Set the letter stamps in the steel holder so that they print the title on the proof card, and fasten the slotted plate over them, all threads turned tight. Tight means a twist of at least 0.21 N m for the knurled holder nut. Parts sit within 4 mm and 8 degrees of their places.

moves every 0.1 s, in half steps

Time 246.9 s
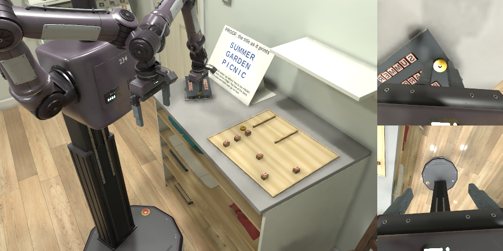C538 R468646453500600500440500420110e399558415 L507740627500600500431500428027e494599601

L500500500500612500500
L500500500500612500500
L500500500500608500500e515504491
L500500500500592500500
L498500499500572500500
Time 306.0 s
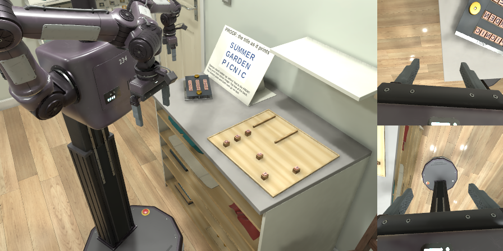C538 R468646453500600500440500420110e399559415 L472713679501600500532500405080e445618613

hold
hold
hold
hold
hold
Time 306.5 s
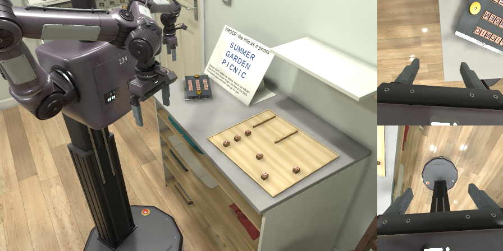C538 R468646453500600500440500420110e399559415 L472713679501600500532500405080e445618613

hold
hold
hold
hold
hold
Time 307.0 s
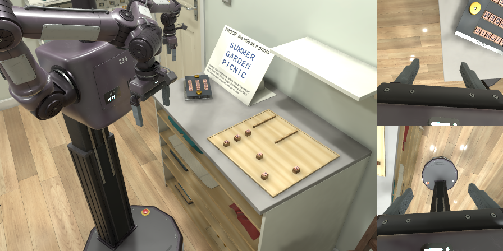C538 R468646453500600500440500420110e399559415 L472713679501600500532500405080e445618613

done
